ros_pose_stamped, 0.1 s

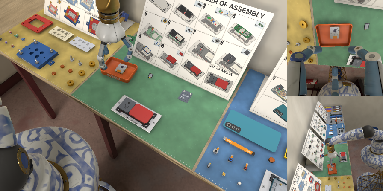R 491 179 102, -11 -2 -99, -29 -96 5, 77, tips 0 -47 146, 40 23 146, -41 23 146. Base. Camera 141 -272 647, 44 39 -81, 65 -76 -1
pose: {position: {x: 0.4912, y: 0.1793, z: 0.1019}, orientation: {x: 0.988, y: -0.148, z: -0.051, w: 0.017}}
gripper: {position: 0.0774}
thumb: {thumb_x: 0.0000, thumb_y: -0.0467, thumb_z: 0.1458}
index: {index_x: 0.0400, index_y: 0.0233, index_z: 0.1458}
middle: {middle_x: -0.0408, middle_y: 0.0235, middle_z: 0.1460}
base: {forward: 0.0000, left: 0.0000, turn_left: 0.000}

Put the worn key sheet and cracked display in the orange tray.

pose: {position: {x: 0.4726, y: 0.1724, z: 0.1334}, orientation: {x: 0.989, y: -0.148, z: -0.016, w: 0.006}}
gripper: {position: 0.1023}
thumb: {thumb_x: 0.0000, thumb_y: -0.0588, thumb_z: 0.1467}
index: {index_x: 0.0516, index_y: 0.0299, index_z: 0.1467}
middle: {middle_x: -0.0518, middle_y: 0.0300, middle_z: 0.1467}
base: {forward: 0.0002, left: -0.0002, turn_left: 0.000}
